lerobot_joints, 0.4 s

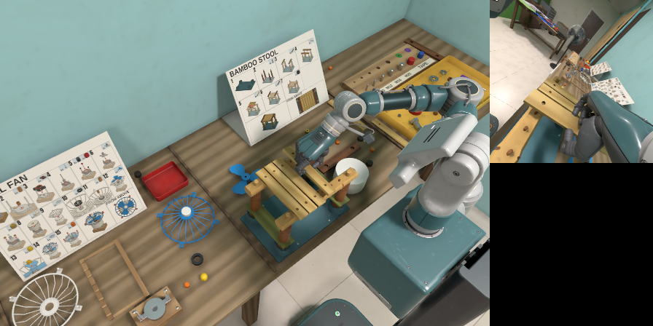R joints 88 62 -87 125 114 -50 -34, 391 -47 236, 0 18 -98, 3 98 18, 14, tips 17 26 107, 17 67 107, 6 43 71, -10 40 63, -20 38 55. Torso joints 703. Base. Camera -37 526 1181, 48 -38 -80, -62 -79 0
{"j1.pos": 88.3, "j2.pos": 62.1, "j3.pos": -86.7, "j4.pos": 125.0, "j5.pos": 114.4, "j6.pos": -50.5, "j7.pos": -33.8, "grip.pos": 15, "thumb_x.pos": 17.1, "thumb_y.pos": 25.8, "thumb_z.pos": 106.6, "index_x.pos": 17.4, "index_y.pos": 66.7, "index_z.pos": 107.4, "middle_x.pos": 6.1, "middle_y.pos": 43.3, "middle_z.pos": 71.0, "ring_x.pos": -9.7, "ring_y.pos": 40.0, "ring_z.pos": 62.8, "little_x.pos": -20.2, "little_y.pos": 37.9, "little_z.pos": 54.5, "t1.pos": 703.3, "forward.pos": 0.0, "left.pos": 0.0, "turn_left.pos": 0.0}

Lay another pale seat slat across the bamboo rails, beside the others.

{"j1.pos": 86.9, "j2.pos": 62.3, "j3.pos": -87.0, "j4.pos": 124.8, "j5.pos": 114.1, "j6.pos": -50.4, "j7.pos": -35.8, "grip.pos": 0, "thumb_x.pos": 17.2, "thumb_y.pos": 28.4, "thumb_z.pos": 105.3, "index_x.pos": 18.1, "index_y.pos": 62.8, "index_z.pos": 105.7, "middle_x.pos": 6.0, "middle_y.pos": 43.3, "middle_z.pos": 70.9, "ring_x.pos": -9.9, "ring_y.pos": 40.2, "ring_z.pos": 63.1, "little_x.pos": -19.6, "little_y.pos": 37.8, "little_z.pos": 54.2, "t1.pos": 703.3, "forward.pos": 0.0, "left.pos": 0.0, "turn_left.pos": 0.0}
